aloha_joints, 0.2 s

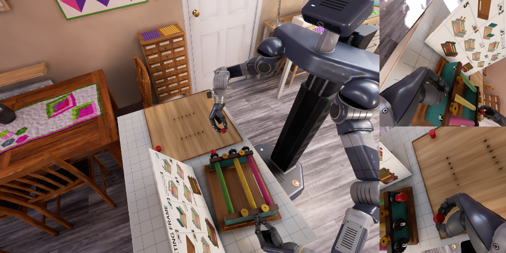R joints 62 59 -74 119 69 -89 115, 419 -117 951, -2 82 -58, 52 -48 -70, 21, tips 15 29 124, 24 66 126, 6 64 125, -10 42 56, -22 42 51. L joints 55 67 -67 41 121 -89 27, 561 308 948, -23 -97 -9, -76 12 64, 0, tips 16 -44 123, 24 -52 126, 5 -49 125, -10 -41 60, -21 -40 55. Torso joints 538. Base. Camera 805 379 1715, -25 -60 -76, -87 49 -10
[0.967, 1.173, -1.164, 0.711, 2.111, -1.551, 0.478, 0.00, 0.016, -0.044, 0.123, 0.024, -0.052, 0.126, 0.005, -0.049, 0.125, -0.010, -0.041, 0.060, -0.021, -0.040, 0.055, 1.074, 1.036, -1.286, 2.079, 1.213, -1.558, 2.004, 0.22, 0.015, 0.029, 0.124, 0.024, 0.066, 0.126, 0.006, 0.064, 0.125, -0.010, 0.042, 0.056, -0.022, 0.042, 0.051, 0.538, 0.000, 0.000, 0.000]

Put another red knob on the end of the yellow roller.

[0.967, 1.173, -1.164, 0.710, 2.111, -1.551, 0.477, 0.00, 0.016, -0.044, 0.122, 0.024, -0.050, 0.125, 0.005, -0.048, 0.124, -0.010, -0.041, 0.060, -0.021, -0.040, 0.055, 1.105, 0.950, -1.284, 2.071, 1.224, -1.526, 2.064, 0.06, 0.017, 0.047, 0.119, 0.022, 0.055, 0.123, 0.006, 0.057, 0.122, -0.010, 0.042, 0.056, -0.021, 0.041, 0.051, 0.538, 0.000, 0.000, 0.000]
